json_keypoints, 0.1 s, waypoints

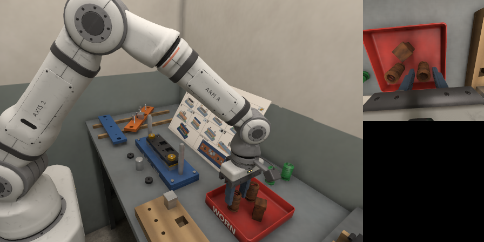R 554 -256 53, 0 0 -100, -100 -1 0, 43. Base. Camera 187 -529 490, 48 76 -44, 85 -52 4
{"arm": {"points": [553.8, -256.5, 173.5, 585.5, -255.9, 53.5, 522.4, -256.5, 53.4]}, "base": [0.0, 0.0, 0.000]}

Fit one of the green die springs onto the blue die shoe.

{"arm": {"points": [553.2, -256.9, 209.5, 588.9, -256.0, 89.7, 518.8, -256.3, 89.3]}, "base": [0.2, 0.0, 0.000]}
